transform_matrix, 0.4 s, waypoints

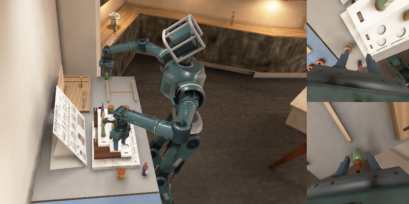R 455 -597 25, 0 0 -100, 96 -27 0, 50. L 418 342 149, 0 0 -100, -67 -75 0, 50. Base. Camera 524 1396 1188, -19 -79 -58, -98 16 10
right matrix: 0.266 0.964 0.001 0.455 0.964 -0.266 0.001 -0.597 0.001 0.001 -1.000 0.025; gripper: 0.050
left matrix: 0.745 -0.667 -0.002 0.418 -0.667 -0.745 0.001 0.342 -0.002 0.001 -1.000 0.149; gripper: 0.050
base: 0.000 0.000 0.000

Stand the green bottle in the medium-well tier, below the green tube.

right matrix: 0.263 0.965 0.004 0.455 0.965 -0.263 -0.001 -0.597 0.000 0.004 -1.000 0.019
left matrix: 0.745 -0.667 -0.002 0.418 -0.667 -0.745 0.001 0.342 -0.002 0.001 -1.000 0.148
